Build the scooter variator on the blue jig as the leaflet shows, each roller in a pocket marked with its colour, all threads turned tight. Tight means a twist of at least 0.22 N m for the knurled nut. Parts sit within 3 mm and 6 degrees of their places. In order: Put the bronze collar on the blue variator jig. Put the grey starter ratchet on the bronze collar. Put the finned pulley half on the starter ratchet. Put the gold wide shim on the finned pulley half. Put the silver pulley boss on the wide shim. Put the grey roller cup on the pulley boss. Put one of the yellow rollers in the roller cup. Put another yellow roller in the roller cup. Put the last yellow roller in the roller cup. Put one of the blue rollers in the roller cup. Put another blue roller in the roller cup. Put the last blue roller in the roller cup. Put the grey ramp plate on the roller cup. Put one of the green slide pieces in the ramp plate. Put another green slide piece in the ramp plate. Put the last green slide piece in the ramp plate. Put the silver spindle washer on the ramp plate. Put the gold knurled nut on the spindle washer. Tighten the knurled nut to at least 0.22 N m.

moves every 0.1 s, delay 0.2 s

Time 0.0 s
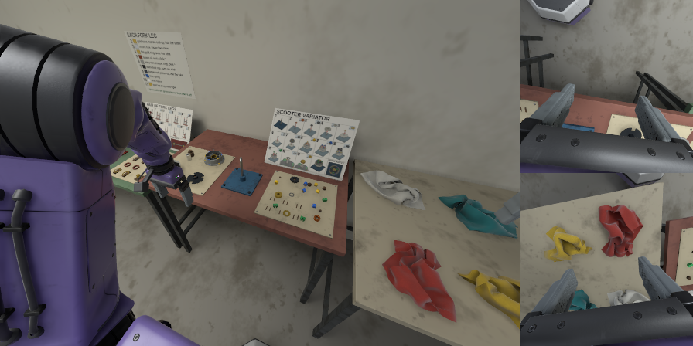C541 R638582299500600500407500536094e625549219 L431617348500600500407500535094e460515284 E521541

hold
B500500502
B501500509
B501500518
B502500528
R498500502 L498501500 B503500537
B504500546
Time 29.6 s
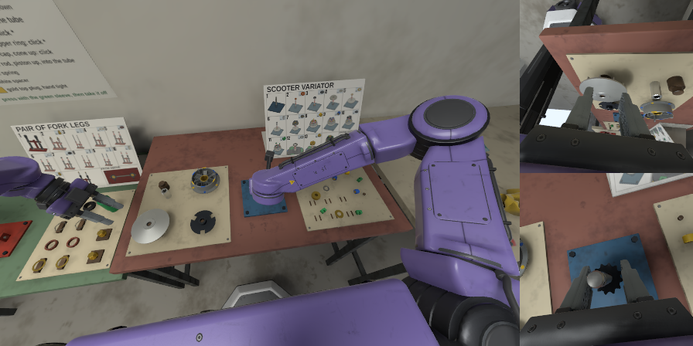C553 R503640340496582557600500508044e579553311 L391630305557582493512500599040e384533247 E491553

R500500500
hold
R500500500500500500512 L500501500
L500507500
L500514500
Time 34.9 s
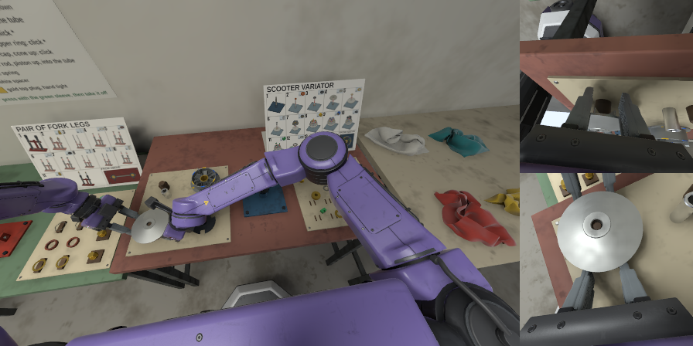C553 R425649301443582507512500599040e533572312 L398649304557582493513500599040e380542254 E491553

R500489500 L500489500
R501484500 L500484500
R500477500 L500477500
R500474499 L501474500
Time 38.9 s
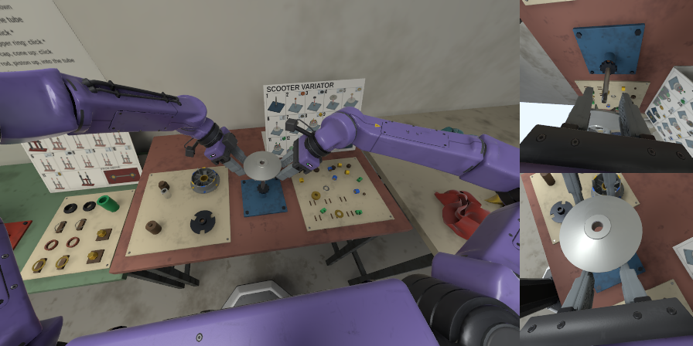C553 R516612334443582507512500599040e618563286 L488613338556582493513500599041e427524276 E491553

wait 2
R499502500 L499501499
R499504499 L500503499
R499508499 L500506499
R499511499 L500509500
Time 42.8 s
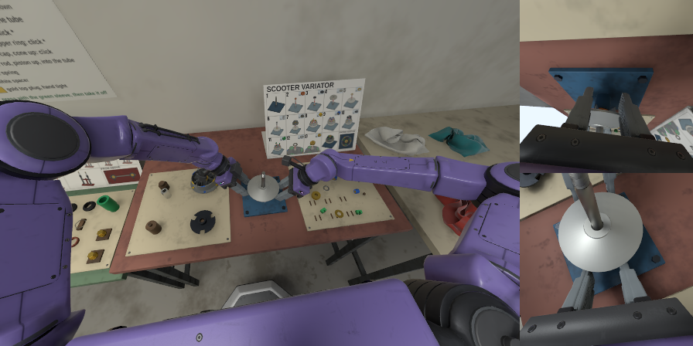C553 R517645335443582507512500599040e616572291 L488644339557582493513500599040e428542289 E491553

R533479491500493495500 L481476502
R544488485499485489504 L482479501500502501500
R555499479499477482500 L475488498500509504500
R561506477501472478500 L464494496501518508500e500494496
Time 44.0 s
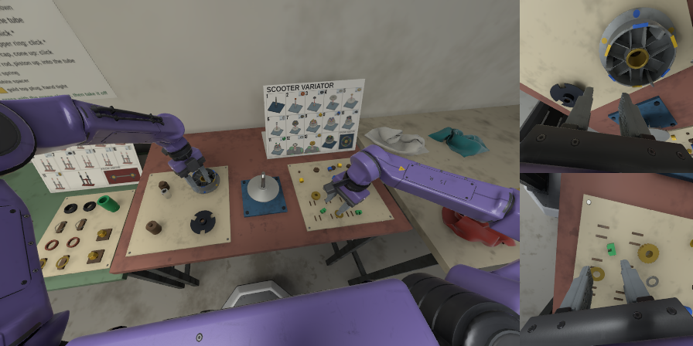C553 R566643319492600496447499585044e630575265 L446636336523595478569500572040e421534283 E491553

R509501498502496496500 L439501498512533508500
L446501498512530506500e480492482
L456500500511525505500e482493483
L465500500509520503500
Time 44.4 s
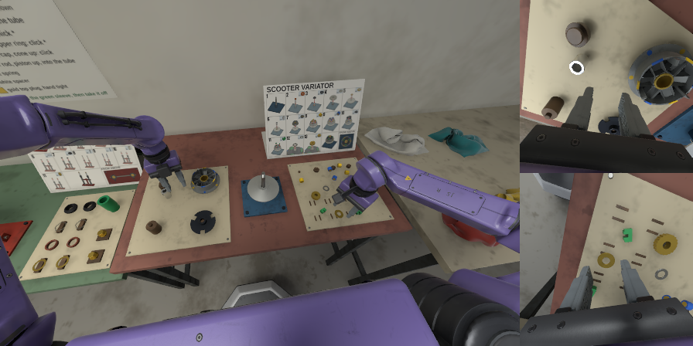C553 R572644317499600500439500579044e631579259 L424636335505599487592500538040e414531277 E491553

L476500500506514502500
L484500500504509501500
L491500500
hold
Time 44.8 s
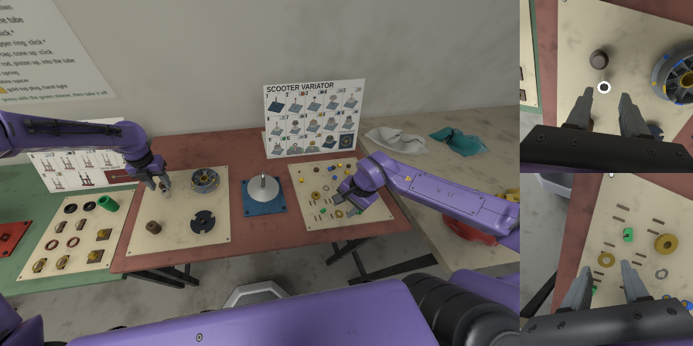C553 R572644317500600500439500579044e631579259 L412636335500600496599501516040e407529272 E491553

hold
hold
R500501499500501500500
R500503499500503500500
R500508499500508500500
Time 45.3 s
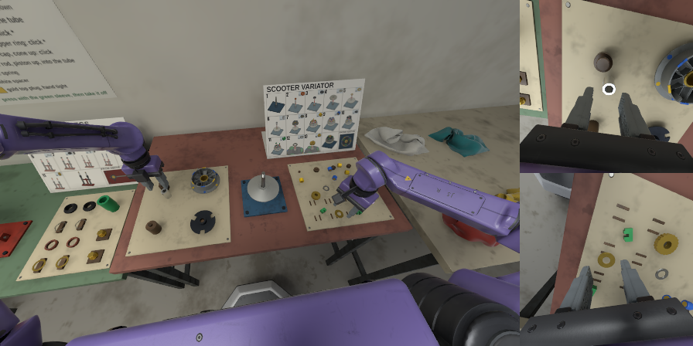C553 R572644317500600500439500579044e631578259 L411636335500600498599501514040e406529271 E491553

R500511500500512500500
R500515500500515500500
R499516500500516500500
R499517499500513500500
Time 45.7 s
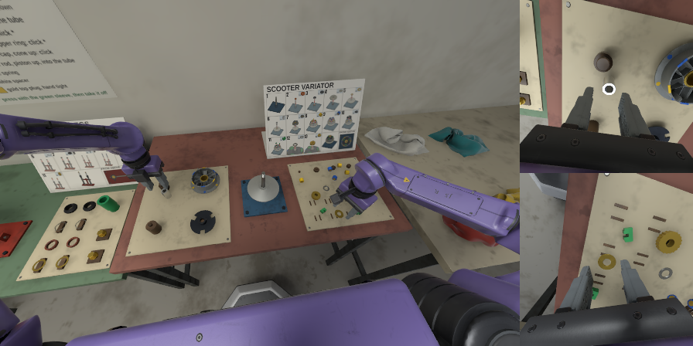C553 R572646317500600500445500584044e631579259 L411636335500600498599501514040e406529271 E491553

R499516499500509500500
R500512499
R500507500
hold
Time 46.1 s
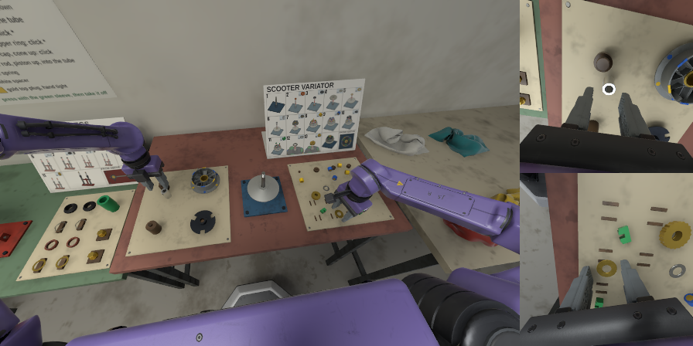C553 R571652317500600500460500591044e631578261 L411636335500600498599501514040e406529271 E491553

hold
hold
R500501500500500500460
R500501500500500500460
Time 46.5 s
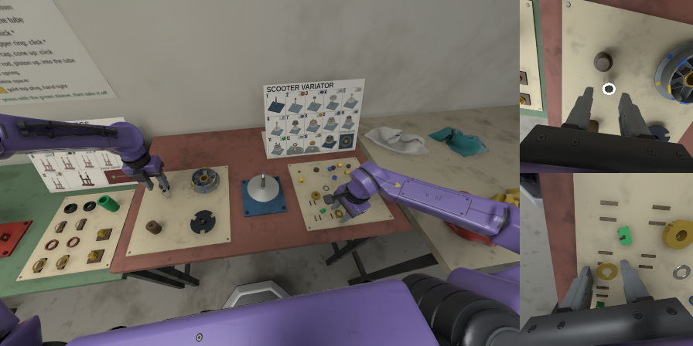C553 R571653317500600500461500592044e631578261 L411636335500600498599501514040e406529271 E491553

R500501500500500500460
R500501500500500500490
R500501500500500500490
R500501500500500500490
hold
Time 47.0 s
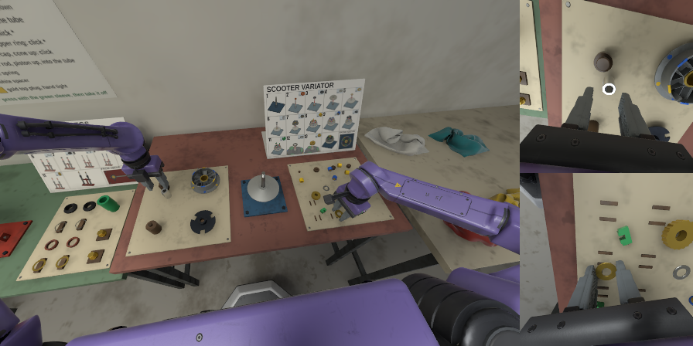C553 R571653317500600500461500592031e631578261 L411636335500600498599501514040e406529271 E491553

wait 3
R500489500
R499476501
R489466503
R477465506500500499500
R462467510500500498500
R452469514500500498500
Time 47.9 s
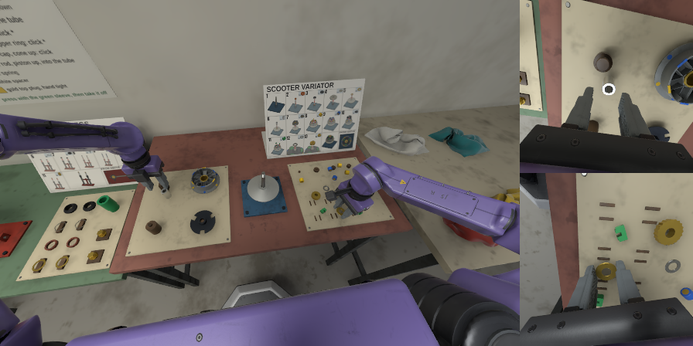C553 R571647317500600501461499592031e631578260 L411636335500600498599501514040e406529271 E491553

R445470517500500498500e470463558
R443470516501500499500 L500500500
R443470516501500499500
R443470516501500499500
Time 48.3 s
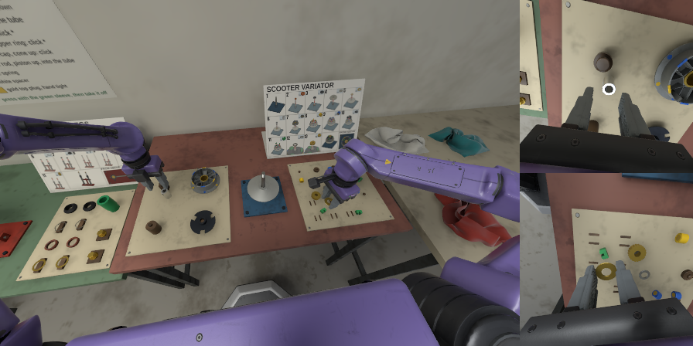C553 R556635322503600500461501592031e624566277 L411636335499600498599501514040e406529271 E491553

R443470517501500499500
R443471517501500499500
R443471516501500499500
R443472516501500499500
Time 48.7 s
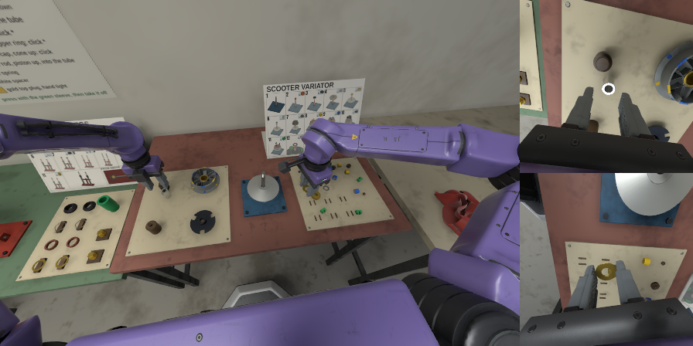C553 R536625327505600501461501592031e609556294 L411636335499600498599501514040e406529271 E491553

R442477516501500499500
R443484516501500499500
R454492513501500499500
R468498510
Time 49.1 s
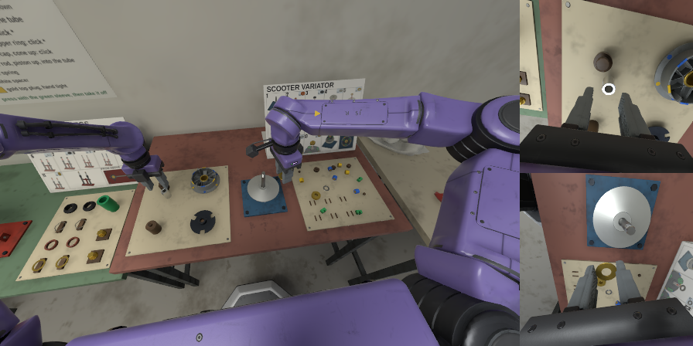C553 R516615333508600502462501592031e591548304 L411636335499600498599501514040e406529271 E491553

R485502506
R495504503
hold
hold
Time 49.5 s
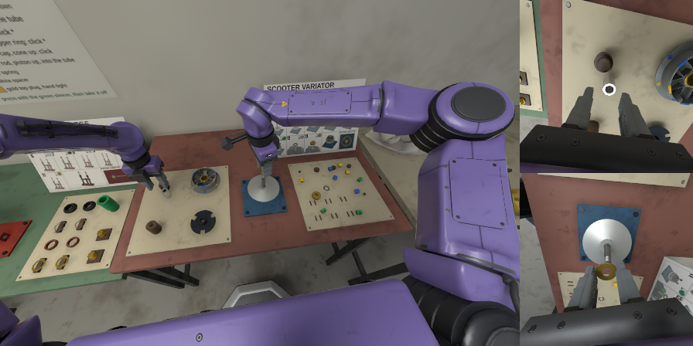C553 R503614336509600503462501592031e578547309 L411636335500600498599501514040e406529271 E491553

R500500500
hold
hold
R501501500502500496500
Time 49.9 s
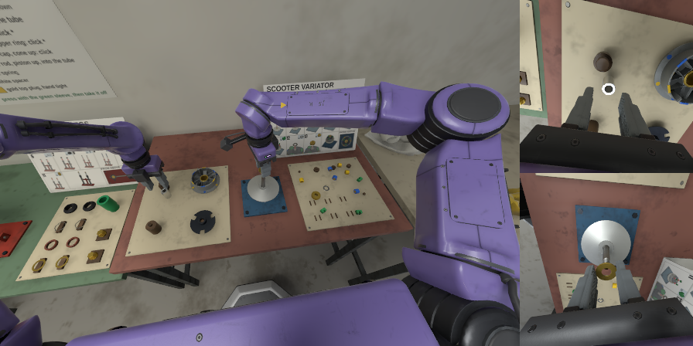C553 R503614337508600503462501592031e577547309 L411636335500600498599501514040e406529271 E491553

R500504500503500492500e486497502
R500508500504500492500
R499512500502500494500
R500519500
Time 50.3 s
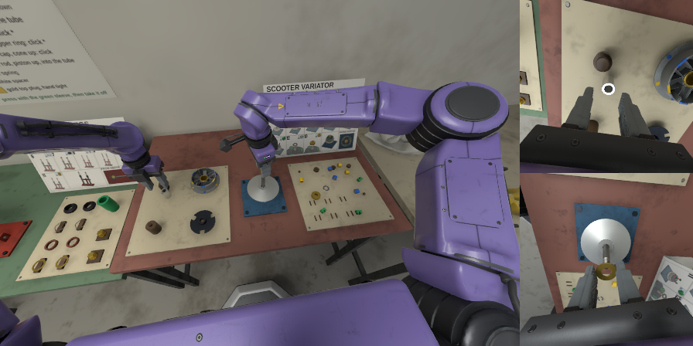C553 R503615337512599505461500592031e575546309 L411636335499600498599501514040e405529271 E491553

R501527500
R501536500
R501540500
R500537500
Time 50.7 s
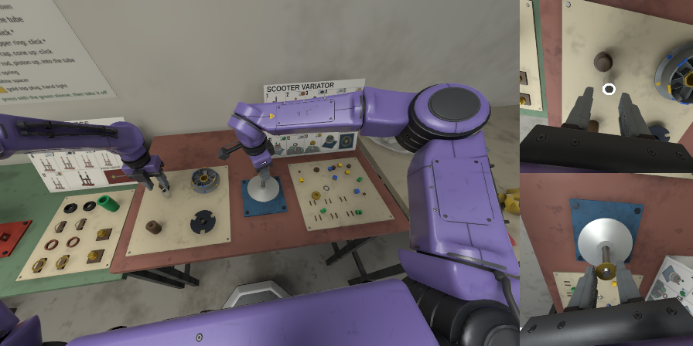C553 R503621337517598506462501592031e572548311 L411636335500600498599501514040e406529271 E491553

R500530500
R500518500
hold
R500501500
